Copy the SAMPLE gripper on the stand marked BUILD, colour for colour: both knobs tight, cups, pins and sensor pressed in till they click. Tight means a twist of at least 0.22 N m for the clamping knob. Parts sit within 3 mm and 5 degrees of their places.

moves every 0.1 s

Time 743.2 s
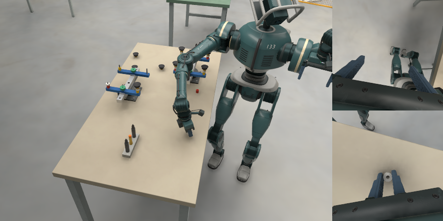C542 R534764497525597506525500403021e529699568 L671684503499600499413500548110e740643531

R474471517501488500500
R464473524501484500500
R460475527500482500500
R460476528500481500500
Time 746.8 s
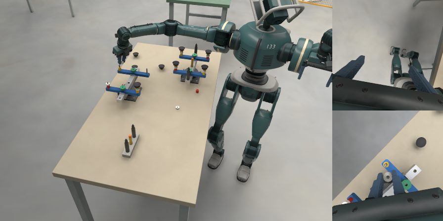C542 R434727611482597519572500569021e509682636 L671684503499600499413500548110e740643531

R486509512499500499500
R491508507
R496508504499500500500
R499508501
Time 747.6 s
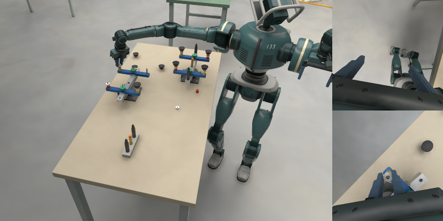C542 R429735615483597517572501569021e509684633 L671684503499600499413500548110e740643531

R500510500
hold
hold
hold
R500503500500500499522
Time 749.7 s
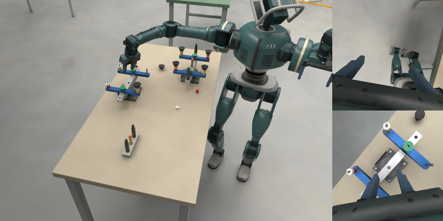C542 R448723584480595523577501564043e508679626 L671684503499600499413500548110e740643531

R537492463502504501500
R540494466502504501500
R543497470502504501500
R545501475502504501500
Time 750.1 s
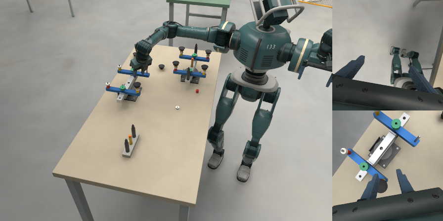C542 R466720567479594527581501559043e508677620 L671684503499600499413500548110e740643531

R548506479502504501500
R548512485502504501500e500500493
R548519491503504501500
R547524497503504501500
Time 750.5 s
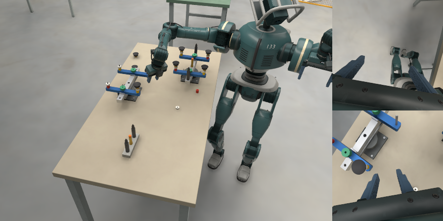C542 R484723561478592531584501555043e508678617 L671684503499600499413500548110e740643531

R547526501502504501500
R547525506502504501500
R547524510502504500500
R547524514502503500500
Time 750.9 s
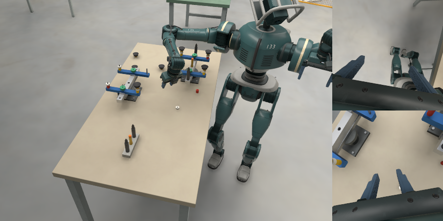C542 R504734562478590536586501550043e508682616 L671684503499600499413500548110e740643531

R546523517502503500500e500505499
R545522520502504500500
R545521523502504500500
R544521526502503500500
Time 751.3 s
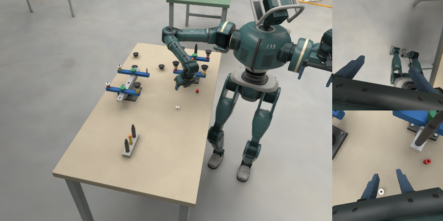C542 R526744570478589540589501546043e508684616 L671684503499600499413500548110e740643531

R543520527502503500500
R542519529502503500500
R541518530502503500500e500508494
R536516528502503500500
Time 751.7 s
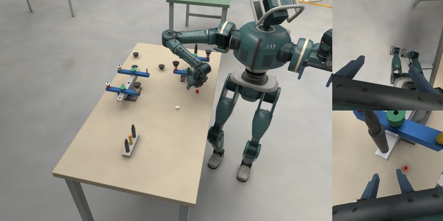C542 R544752582479587544591501542043e508689614 L671684503499600499413500548110e740643531

R529512524
R519508516501501499500
R509504507501501499500
hold
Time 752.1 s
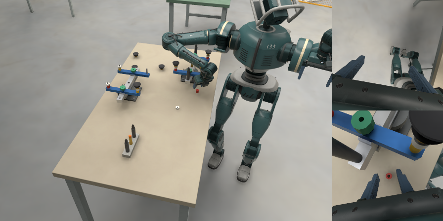C542 R552756589479587545591500541043e508691612 L671684503499600499413500548110e740643531

hold
hold
R499484500
R499467500e499483504
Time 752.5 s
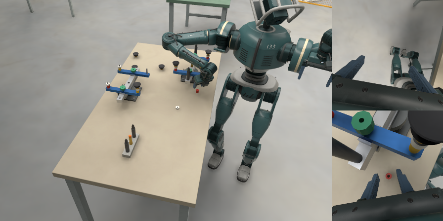C542 R552754589480587546592500540043e508690612 L671684503499600499413500548110e740643531

R500455500e500470505
R500450500e503458503
R500447500e505453506
R500446500501500501500e507452508
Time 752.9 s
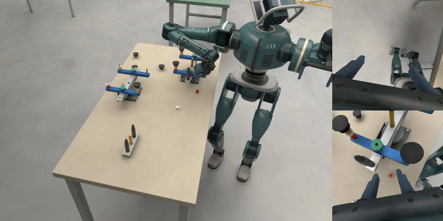C542 R552733589480587545591500540043e509674615 L671684503499600499413500548110e740643531

R499447501e511454511
R499448500e513457514
R500456500e512466513
R500467500e510474510
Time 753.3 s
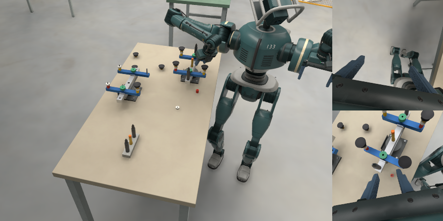C542 R552712589480587545591500541043e514657620 L671684503499600499413500548110e740643531

R500482500e507484505
hold
hold
hold
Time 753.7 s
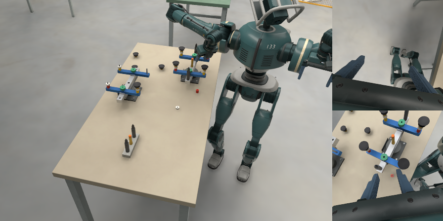C542 R552708590480587546591500541043e515653621 L671684503499600499413500548110e740643531

hold
R500501497498500499500
R500502493496499497500e496509500
R501503489494497495500e493516499
R500504485492496494500e492520499
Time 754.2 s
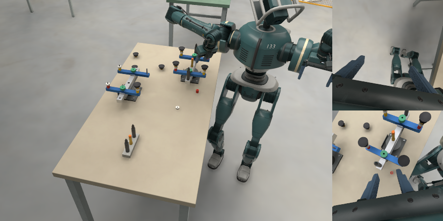C542 R552708588482589542591499542043e514657621 L671684503499600499413500548110e740643531

R499504482490496493500e492523501
R498503480489497492500e491526504
R496503480487499492500e492529507
R493502480487500493500e492529510
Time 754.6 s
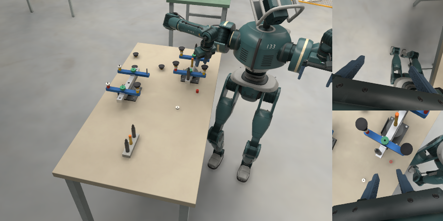C542 R551710579491596525588496546043e510668623 L671684503499600499413500548110e740643531

R490500482487501494500e495527510
R488499485488502495500e496525513
R486498489489504496500e499521513
R485498492491504498500e499517515
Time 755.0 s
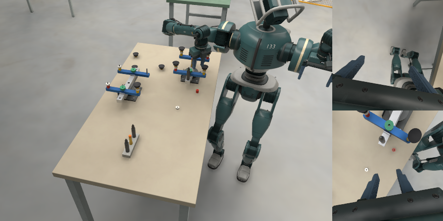C542 R546710572499600508590497544043e508678628 L671684503499600499413500548110e740643531

R487498494493503499500e500512511
R491499496495503500500e500508509
R495499498497502500500e500505505
R498500499
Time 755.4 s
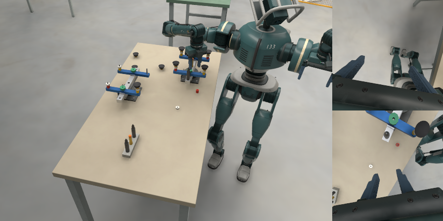C542 R542709571500600500591500540043e509682631 L671684503499600499413500548110e740643531

hold
R500500500
hold
R500502501
R503512506504503502500
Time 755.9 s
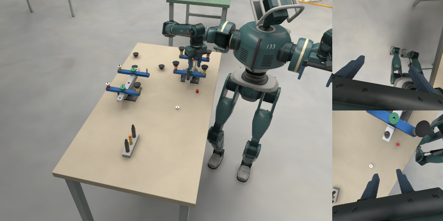C542 R542709571500600500591500540043e509682632 L671684503499600499413500548110e740643531

R506523512509506503500
R508532516512508504500
R509537519514510505500
R511538520515510505500
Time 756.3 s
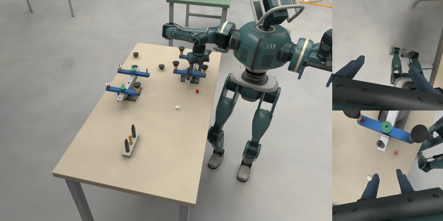C542 R545720576496599514595500532043e508685629 L671684503499600499413500548110e740643531

R511537520515510504500
R511537520515510503500
R511538519515510502500
R510542516513509502500
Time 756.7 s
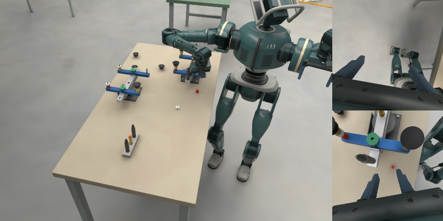C542 R550738585494592539599500515043e508691623 L671684503499600499413500548110e740643531

R508544513510507501500e502516490
R506539509506504501500
R503531505503503500500
R502518502
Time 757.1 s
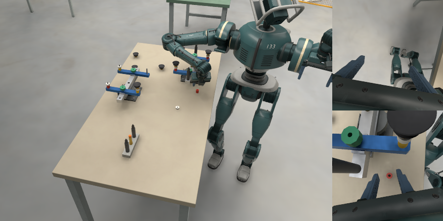C542 R552754589496587549600500507043e508697620 L671684503499600499413500548110e740643531

hold
R500500500500500500500
hold
R500501500
R500506499
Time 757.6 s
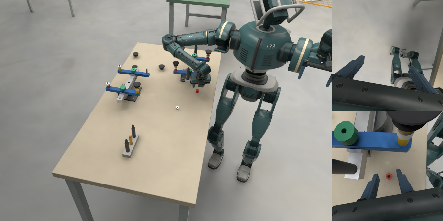C542 R552756590497587550600500507043e508698620 L671684503499600499413500548110e740643531

R500513499
R499517500
R500518500
R500515500
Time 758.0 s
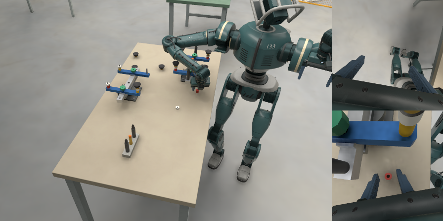C542 R552762589497587550600500507043e509701620 L671684503499600499413500548110e740643531

R500511500
hold
hold
R500500500
hold
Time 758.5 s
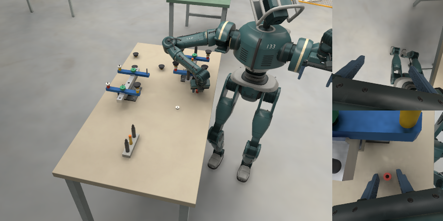C542 R552765590497587550600500507043e509702620 L671684503499600499413500548110e740643531

R500500500500500500460
R500500500500500500460
R500500500500500500460
R500500500500500500467
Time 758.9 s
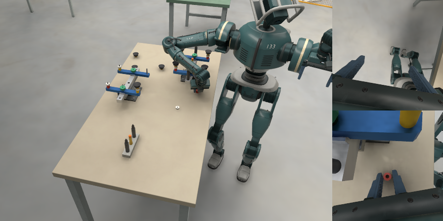C542 R552765590497587550600500507024e509702620 L671684503499600499413500548110e740643531

hold
hold
R499498499
R497485497500501500500
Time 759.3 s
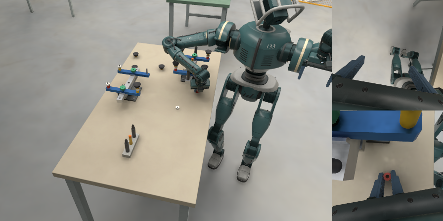C542 R552764589497587550600500507017e509702620 L671684503499600499413500548110e740643531

R494472493500503500500
R487470485500508500500
R479476478501513500500
R473483472501516500500
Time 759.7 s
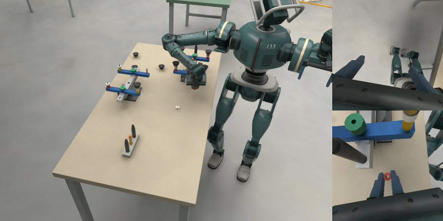C542 R545753582504587550600500493017e508697620 L671684503499600499413500548110e740643531

R470488470500518501500
R469491471500519501500e499492494
R470491474500519500500
R471491476500518500500
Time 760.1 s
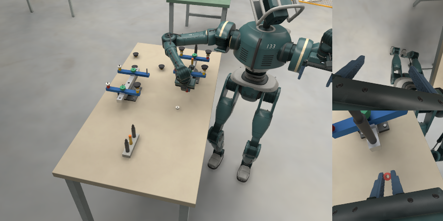C542 R533749570518586547594499466017e508695618 L671684503499600499413500548110e740643531

R472491478500518501500
R473491481500519501500
R473491483499519501500
R473491485499519501500
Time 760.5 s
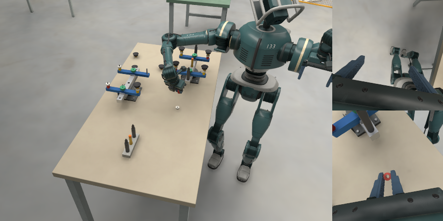C542 R521745562529587540581500441017e508694615 L671684503499600499413500548110e740643531

R474491488500518500500
R475491491500518500500
R476492493500519500500
R476491495500519501500
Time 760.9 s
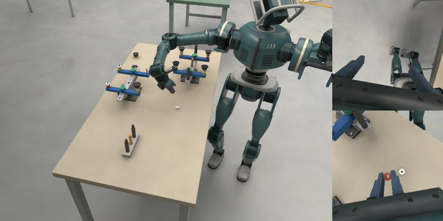C542 R512741559539586532564500423017e508693614 L671684503499600499413500548110e740643531

R477491497500519501500
R477491500500519500500
R478491502500519500500
R478491505500518500500
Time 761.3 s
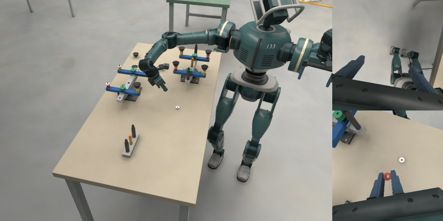C542 R501737559547586519537500407017e508692615 L671684503499600499413500548110e740643531

R479491507500518500500
R479491510500519500500
R480491512500519501500
R481492514500519501500
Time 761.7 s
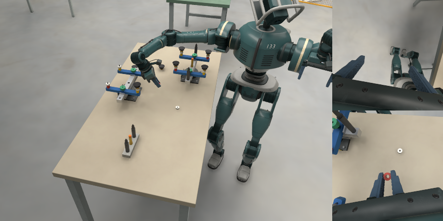C542 R492733563550587505511500401017e508690621 L671684503499600499413500548110e740643531

R481492516500519500500
R481492519500519500500
R482492522500518500500
R483492525500518500500
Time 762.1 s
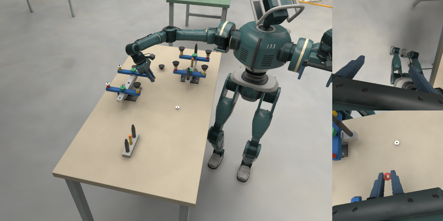C542 R485730570549587493486500401017e508689629 L671684503499600499413500548110e740643531

R483491527500519500500
R484492530500519500500
R484492532500519500500
R485492534500519500500
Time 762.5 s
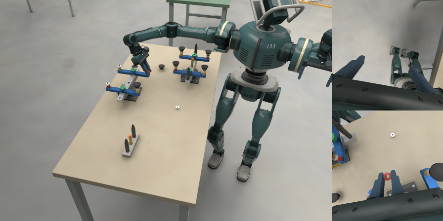C542 R478726585545587478456500410017e511688641 L671684503499600499413500548110e740643531

R485493537500519500500
R486496540500518500500
R487500541500518500500
R489502536500515500500
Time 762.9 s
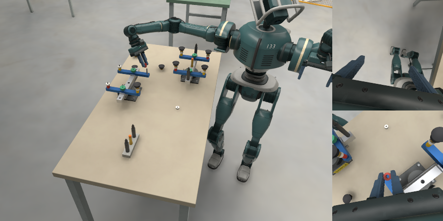C542 R472725601537587467434500425017e516686654 L671684503499600499413500548110e740643531

R492503528500511500500
R496503516500506500500e505501510
Re502502504
hold
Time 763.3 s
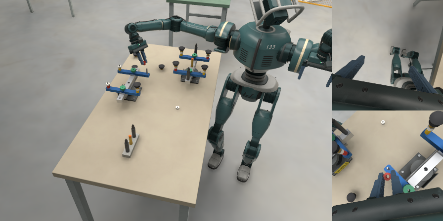C542 R470726607535586464428500430017e518686659 L671684503499600499412500548110e740643531

R500499499501500500500
hold
hold
R505503494
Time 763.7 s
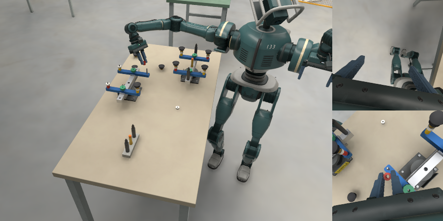C542 R470726607535587464428500430017e518686659 L671684503499600499413500548110e740643531

R511505488
R511506489
R507506494
R502506497
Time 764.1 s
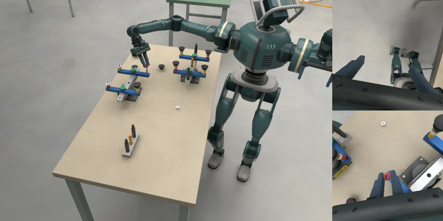C542 R474728603535587464428500430017e519686660 L671684503499600499413500548110e740643531

R500507499
R500509500
R500510500
R500514501
